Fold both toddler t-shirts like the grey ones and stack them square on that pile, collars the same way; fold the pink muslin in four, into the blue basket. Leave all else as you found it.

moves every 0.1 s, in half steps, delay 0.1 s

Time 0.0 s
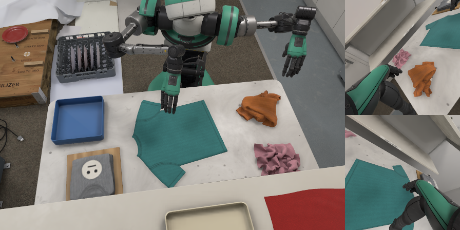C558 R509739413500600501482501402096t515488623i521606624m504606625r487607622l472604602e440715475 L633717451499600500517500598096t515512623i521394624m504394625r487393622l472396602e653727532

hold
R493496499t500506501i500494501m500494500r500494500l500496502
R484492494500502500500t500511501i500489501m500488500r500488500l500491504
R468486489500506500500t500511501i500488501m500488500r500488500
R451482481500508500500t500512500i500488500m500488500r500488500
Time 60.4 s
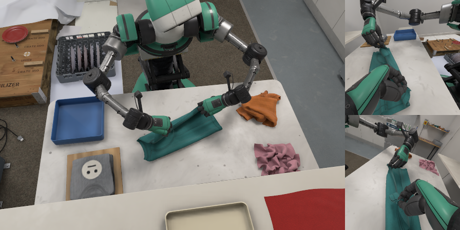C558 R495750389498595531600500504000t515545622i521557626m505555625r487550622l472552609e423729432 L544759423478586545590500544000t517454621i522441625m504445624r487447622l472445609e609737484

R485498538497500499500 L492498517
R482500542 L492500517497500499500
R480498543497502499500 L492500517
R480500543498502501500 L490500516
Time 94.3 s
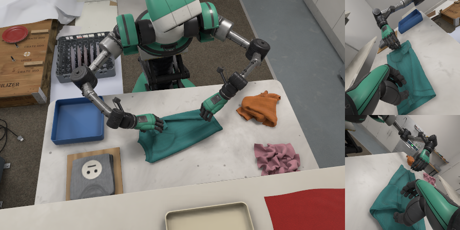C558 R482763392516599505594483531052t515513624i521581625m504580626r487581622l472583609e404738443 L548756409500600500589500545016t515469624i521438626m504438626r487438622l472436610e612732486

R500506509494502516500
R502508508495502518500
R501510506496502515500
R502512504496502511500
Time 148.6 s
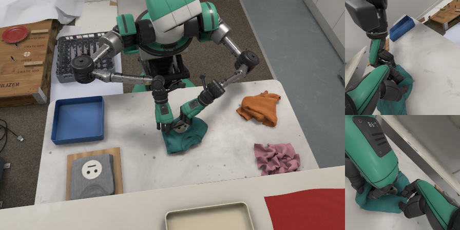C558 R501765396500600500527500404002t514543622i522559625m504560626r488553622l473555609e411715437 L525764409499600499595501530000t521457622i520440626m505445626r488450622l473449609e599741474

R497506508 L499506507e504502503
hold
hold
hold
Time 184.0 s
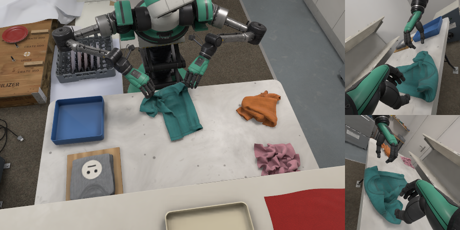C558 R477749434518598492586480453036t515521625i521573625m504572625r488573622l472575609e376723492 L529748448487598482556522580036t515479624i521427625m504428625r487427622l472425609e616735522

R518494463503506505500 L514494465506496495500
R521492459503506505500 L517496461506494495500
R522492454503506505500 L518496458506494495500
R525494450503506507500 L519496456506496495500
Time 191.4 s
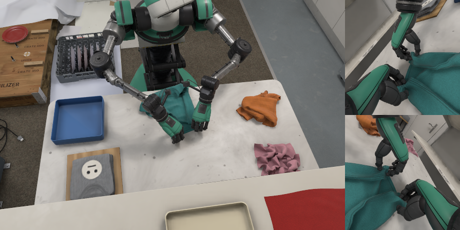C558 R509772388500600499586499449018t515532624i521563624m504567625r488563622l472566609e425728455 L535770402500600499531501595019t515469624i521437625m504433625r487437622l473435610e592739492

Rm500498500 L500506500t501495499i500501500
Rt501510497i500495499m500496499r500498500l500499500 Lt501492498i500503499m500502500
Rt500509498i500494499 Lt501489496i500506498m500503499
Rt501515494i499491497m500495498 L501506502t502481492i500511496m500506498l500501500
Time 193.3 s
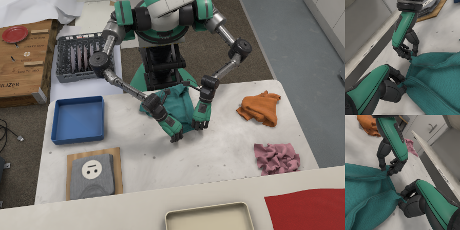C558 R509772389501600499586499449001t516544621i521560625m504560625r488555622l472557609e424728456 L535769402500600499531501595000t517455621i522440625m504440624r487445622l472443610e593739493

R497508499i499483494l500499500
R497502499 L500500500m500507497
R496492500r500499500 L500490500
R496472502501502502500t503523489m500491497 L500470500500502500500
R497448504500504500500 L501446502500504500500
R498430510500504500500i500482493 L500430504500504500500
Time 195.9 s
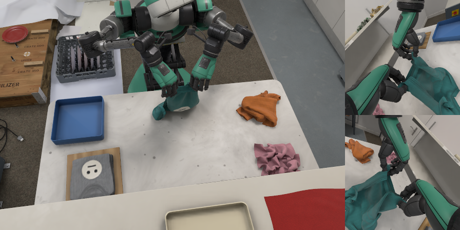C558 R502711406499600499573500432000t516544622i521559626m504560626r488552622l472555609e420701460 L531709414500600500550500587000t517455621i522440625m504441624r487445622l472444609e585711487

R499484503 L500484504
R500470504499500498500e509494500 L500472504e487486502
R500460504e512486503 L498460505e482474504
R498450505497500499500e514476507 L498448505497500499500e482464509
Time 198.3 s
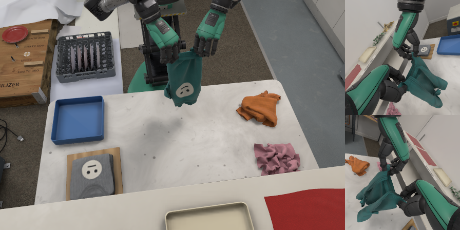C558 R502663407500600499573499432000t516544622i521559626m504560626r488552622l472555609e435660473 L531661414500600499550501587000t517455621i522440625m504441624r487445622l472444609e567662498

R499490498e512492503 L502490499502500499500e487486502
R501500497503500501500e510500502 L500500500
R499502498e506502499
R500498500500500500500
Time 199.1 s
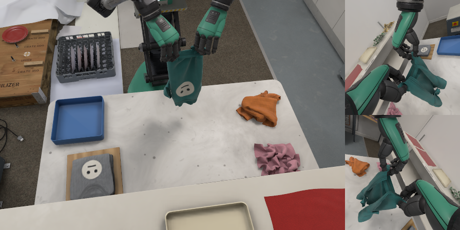C558 R502661406500600500574500432000t516544622i521559626m504560626r488552622l472555609e437658474 L531659414500600500550500587000t517455621i522440625m504441624r487445622l472444609e564659499

hold
hold
hold
hold
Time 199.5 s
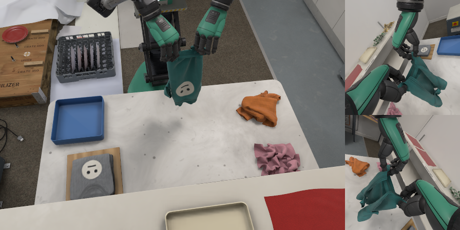C558 R502661406500600500573500432000t516544622i521559626m504560626r488552622l472555609e437658474 L531659414500600500550500587000t517455621i522440625m504441624r487445622l472444609e564659499

hold
hold
L500498500501500502500
hold
hold
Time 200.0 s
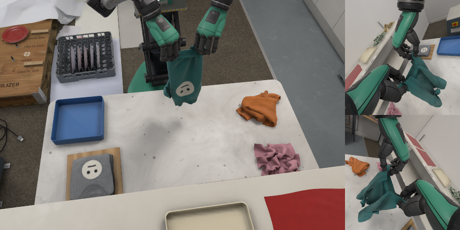C558 R502661406500600500573500432000t516544622i521559626m504560626r488552622l472555609e437658474 L531659414499600500550500587000t517455621i522440625m504441624r487445622l472444609e564659499

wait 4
L501498502
R499498503 L500498504 B501500500
R497498508 L500500509 B503501499
R497498512 L499500512 B506501499
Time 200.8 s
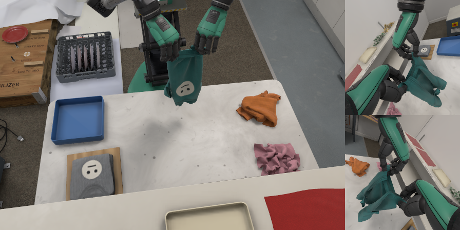C558 R502661406500600499573500432000t516544622i521559626m504560626r488552622l472555609e437658474 L531659414499600500550500587000t517455621i522440625m504441624r487445622l472444609e565659499

R498500514 L498500514 B508502499
R496500515 L497500517 B510502499
R496500520 L495500522500498500500 B512502498
R494498525500498500500 L495498527 B513503498
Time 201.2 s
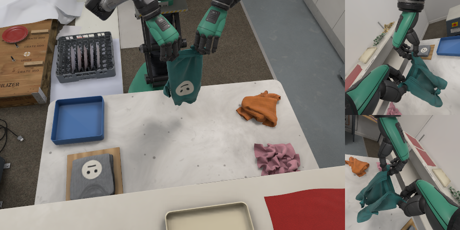C558 R502661406500600499573500432000t516544622i521559626m504560626r488552622l472555609e436660471 L531659414500600500550500587000t517455621i522440625m504441624r487445622l472444609e568661496

R492500526 L493498528 B514503498
R496498529 L494498529 B515503498
R496500529 L496500529 B515503498
R495500527503498501500 L495500527 B514503497
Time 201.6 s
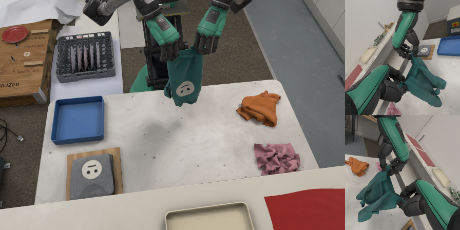C558 R502661406500600499573499432000t516544622i521559626m504560626r488552622l472555609e434663466 L531659414500600500550500587000t517455621i522440625m504441624r487445622l472444609e573665491

R495498527 L493500528500498500500 B514503497
R492498526 L492498526 B513503498
R495500522 L495498522 B512502499
R497500517 L498498519 B510502499
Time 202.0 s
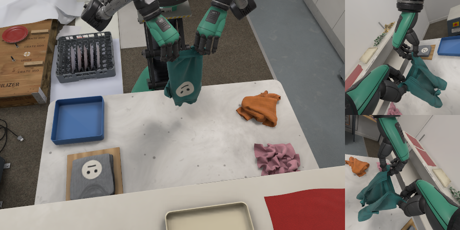C558 R502661406500600500573500432000t516544622i521559626m504560626r488552622l472555609e432665461 L531659413500600499549501587000t517455621i522440625m504441624r487445622l472444609e577668485

R495498513 L496498515502500499500 B508502498
R497498512500498500500 L497498512 B505501499
hold
hold
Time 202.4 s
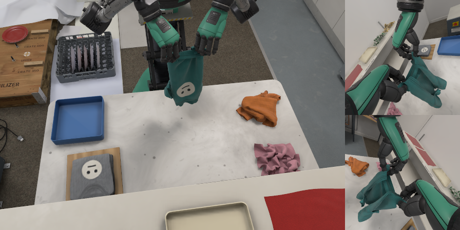C558 R503661405500600500573500432000t516544622i521559626m504560626r488552622l472555609e432666458 L531659413500600500550500587000t517455621i522440625m504441624r487445622l472444609e579669482

hold
R501498502
hold
hold
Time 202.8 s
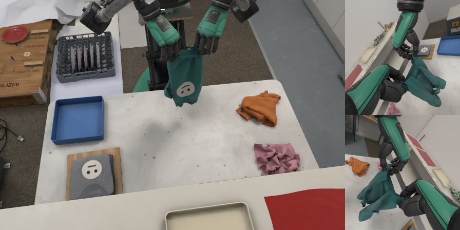C558 R503661406500600500574500432000t516544622i521559626m504560626r488552622l472555609e432666458 L531659413500600500550500587000t517455621i522440625m504441624r487445622l472444609e579669482

hold
hold
hold
hold
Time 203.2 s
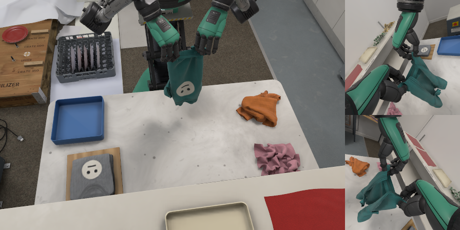C558 R503661405500600500574500432000t516544622i521559626m504560626r488552622l472555609e432666458 L531659413500600500550500587000t517455621i522440625m504441624r487445622l472444609e579669482

R496502515499502498500 L498504514
R491506533 L497508530498502501500
R486514551497502499500 L492514548498504501500e527526514
R486520564500504500500 L489518561e538520520
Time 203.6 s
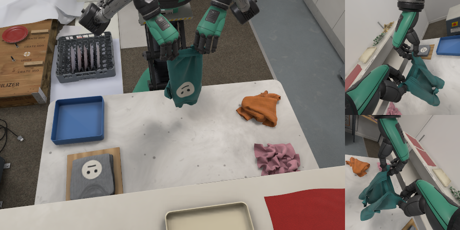C558 R502662409500600499573499432000t516544622i521559626m504560626r488552622l472555609e429668458 L531660416500600499550501587000t517455621i522440625m504441624r487445622l472444609e580671483

R487526566 L488526563500504500500e536524520
R486530560500502500500 L488532559e534522521
R489536543500502500500 L491536542503502501500e534516521
R494540525 L494538525503502501500e526516518
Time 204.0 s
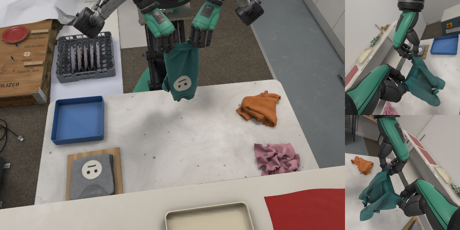C558 R499667422501600498572498430000t516544622i521559626m504560626r488552622l472555609e421675461 L528665429500600498552502585000t517455621i522440625m504441624r487445622l472444609e588677488

R499544503 L499542503
R501546484 L502546486
R504550467 L504552467
R505554455 L507554455
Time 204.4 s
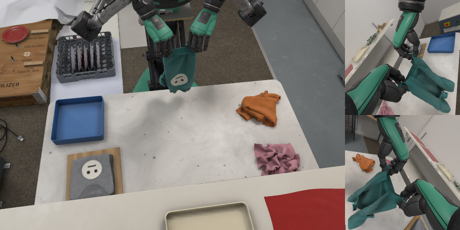C558 R498677424501600499571498430000t516544622i521559626m504560626r488552622l472555609e418681463 L527674431499600499553501585000t517455621i522440625m504441624r487445622l472444609e592681491

R506556448 L507556450
R508554447500502500500 L508556447
R509552449 L509552449e484524499
R508548452 L508550452
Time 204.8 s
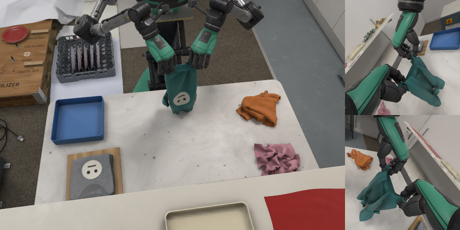C558 R500689413501600499571499430000t516544622i521559626m504560626r488552622l472555609e419685464 L529686420499600500553501585000t517455621i522440625m504441624r487445622l472444609e591686491

R507548455 L505548455
R506548453 L507548455
R506546453 L506546453
R508546452 L508546452
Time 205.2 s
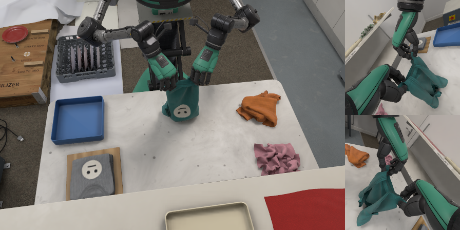C558 R502700403500600500571499429000t516544622i521559626m504560626r488552622l472555609e422688464 L531697410499600500553501585000t517455621i522440625m504441624r487445622l472444609e587689491

R507544450 L508546452
R508544452 L508544452
R507540455 L507540455
R507534459 L507534459
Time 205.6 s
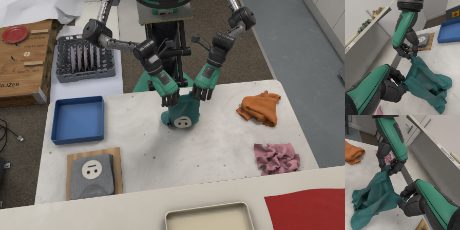C558 R503710392500600500571499429000t516544622i521559626m504560626r488552622l472555609e428690463 L533708399499600500553501585000t517455621i522440625m504441624r487445622l472444609e582690489

R505522469 L505522469
R502514481 L504514480
R501506493
R499500498
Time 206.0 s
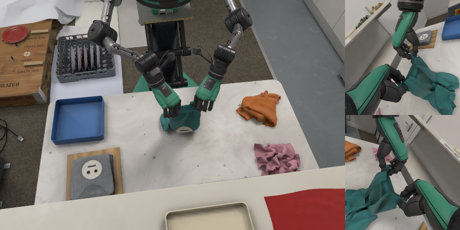C558 R505716385500600499571499429000t516544622i521559626m504560626r488552622l472555609e433690462 L534714392499600500553501585000t517455621i522440625m504441624r487445622l472444609e578690486

L500498500
R500498500
hold
hold
hold
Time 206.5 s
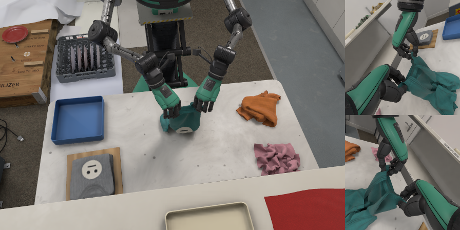C558 R505716385500600499571499429000t516544622i521559626m504560626r488552622l472555609e433690462 L534714392499600499553501585000t517455621i522440625m504441624r487445622l472444609e578690486

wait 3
R500498500
L501498502
R501496502e496502495 Le503504496
Re495506494 L500498500e504508494
Re497514493 L500498500e503514492
Re498516492 Le505514491
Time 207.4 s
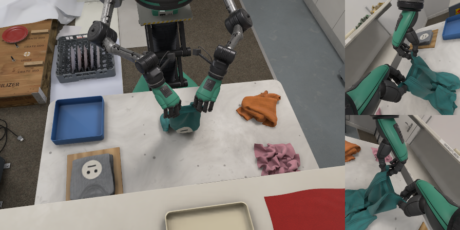C558 R505716385500600499571499429000t516544622i521559626m504560626r488552622l472555609e432690461 L534714392499600499553501585000t517455621i522440625m504441624r487445622l472444609e579691486

Re498518490 L500496500e505518491
Re497520488 Le504520489
R498496501e498524486 Le505522487
Re498526486 Le506524484
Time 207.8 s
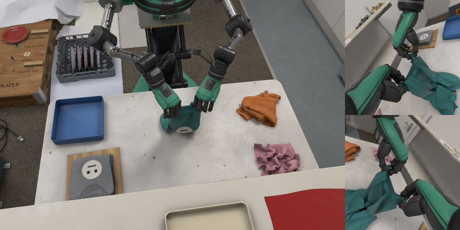C558 R505716385501600499571499429000t516544622i521559626m504560626r488552622l472555609e432694459 L534714392499600499553501585000t517455621i522439625m504441624r487445622l472444609e580695484

Re499528483 Le506526484
R501496502e500528482 Le505528482
Re500530480 L501496502e504530480
Re501530479 Le503530479
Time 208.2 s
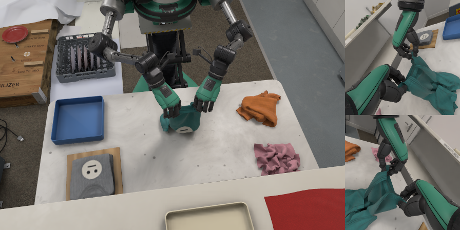C558 R505716385501600499571499429000t516544622i521559626m504560626r488552622l472555609e432700456 L534714392499600499553501585000t517455621i522440625m504441624r487445622l472444609e581701481

Re501530479 L500496500e503528479
Re503530479 Le503526479
Re503530479 Le502528477
R499498503e505530478 Le502530477
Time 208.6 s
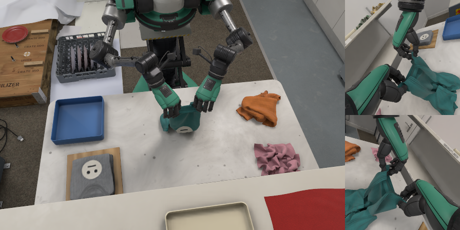C558 R505715385501600499571499429000t516544622i521559626m504560626r488552622l472555609e432707451 L534713392499600499553501585000t517455621i522439625m504441624r487445622l472444609e582707476

Re505530478 Le500528476
Re507530477 Le500528476
Re509530476 Le500528476
Re509530476 Le499528474
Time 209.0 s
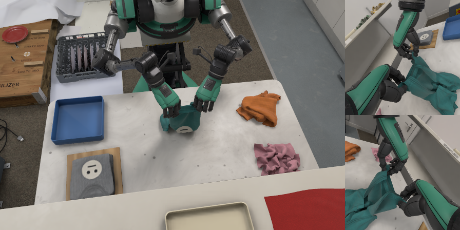C558 R505715385501600499571499429000t516544622i521559626m504560626r488552622l472555609e433714447 L534713392499600499553501585000t517455621i522439625m504441624r487445622l472444609e583714471

Re509528476 Le497526475
R501500502e509528476 L500500500e497526475
Re509526478 Le498524477
Re510524480 Le497522479
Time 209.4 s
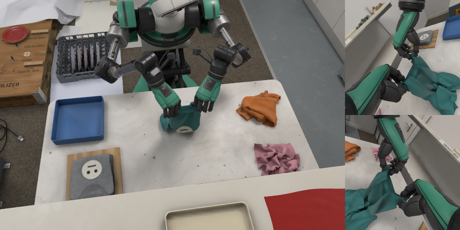C558 R505716385501600499571499429000t516544622i521559626m504560626r488552622l472555609e435720441 L534713392499600499553501585000t517455621i522439625m504441624r487445622l472444609e582720466

R498498501e508518483 Le496516482
R498500501e507516486 Le498514486
Re506514490 L500502500e497512488
R501502502e505512491 Le498512490
